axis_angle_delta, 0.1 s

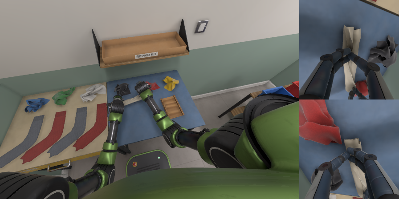R 633 -69 832, 14 0 -99, -99 0 -14, 0, tips 0 -6 146, 12 2 147, -12 4 147. L 579 110 827, 34 0 -94, 94 6 34, 0, tips 0 6 146, 12 -5 148, -12 -4 148. Base. Camera 100 -16 1604, 51 -12 -85, -23 -97 0

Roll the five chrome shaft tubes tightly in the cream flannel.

right position: 0.0 0.0 0.0; gripper: 0.0; thumb: 0.0 2.0 -1.0; index: 0.0 -1.5 -0.7; middle: 0.0 -1.4 -0.7
left position: 0.3 0.0 0.0; thumb: 0.0 -1.1 -0.6; index: 0.0 1.0 -0.5; middle: 0.0 1.0 -0.5
base: 0.0 0.0 0.0
